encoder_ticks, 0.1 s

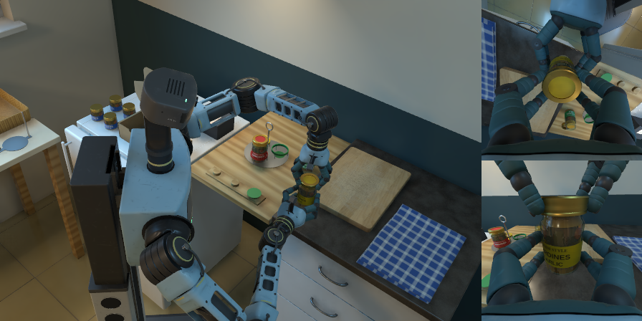R joints 44 29 -75 112 -29 -23 167, 482 119 164, 60 80 0, 80 -60 0, 52, tips 19 -33 130, 19 35 131, -19 35 131, -19 -33 131. L joints 101 34 -83 92 -81 102 -144, 486 123 230, 0 0 -100, -91 41 0, 42, tips 20 29 130, 19 -30 131, -19 -28 131, -19 29 131. Torso joints 705. Base. Camera 135 -880 1158, 10 76 -64, 99 -9 5
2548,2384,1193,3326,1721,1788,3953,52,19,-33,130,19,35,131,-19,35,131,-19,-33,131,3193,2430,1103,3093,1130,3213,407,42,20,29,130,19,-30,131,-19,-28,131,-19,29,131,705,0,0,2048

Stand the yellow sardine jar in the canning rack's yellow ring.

2552,2387,1193,3323,1724,1801,3955,59,19,-37,130,19,40,131,-19,40,131,-19,-38,131,3193,2430,1104,3093,1130,3214,398,27,19,21,129,21,-14,127,-17,-15,128,-17,15,128,705,0,0,2048
